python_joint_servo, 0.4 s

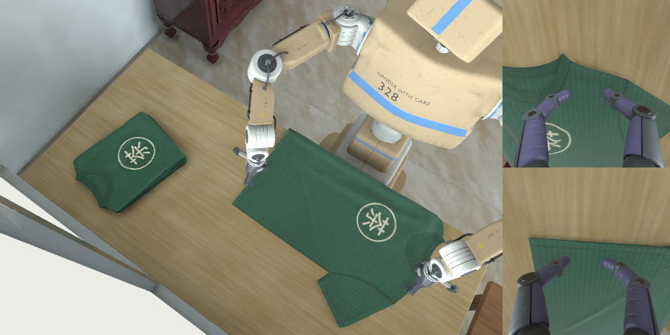R joints 91 29 -109 69 -72 6 -49, 468 -308 843, 0 0 -100, -100 0 0, 51, tips 0 -34 146, 0 34 147. L joints 91 28 -110 65 -71 8 -52, 477 313 843, 0 0 -100, 100 -1 0, 51, tips 0 34 146, 0 -33 146. Torso joints 504. Base. Camera 906 -40 2117, -33 -22 -92, -56 83 1
right.servo_j([1.586, 0.505, -1.898, 1.196, -1.259, 0.110, -0.861])
right.gripper.move(0.051)
right.move_thumb(0.000, -0.034, 0.146)
right.move_index(0.000, 0.034, 0.147)
left.servo_j([1.589, 0.486, -1.921, 1.126, -1.245, 0.145, -0.912])
left.gripper.move(0.051)
left.move_thumb(0.000, 0.034, 0.146)
left.move_index(0.000, -0.033, 0.146)
torso.move(0.504)
base.move(0.000, 0.000, 0.000)

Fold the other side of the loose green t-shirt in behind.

right.servo_j([1.574, 0.524, -1.789, 1.200, -1.344, 0.057, -0.885])
right.gripper.move(0.052)
left.servo_j([1.584, 0.508, -1.819, 1.135, -1.325, 0.092, -0.935])
left.move_index(0.000, -0.033, 0.147)
torso.move(0.469)
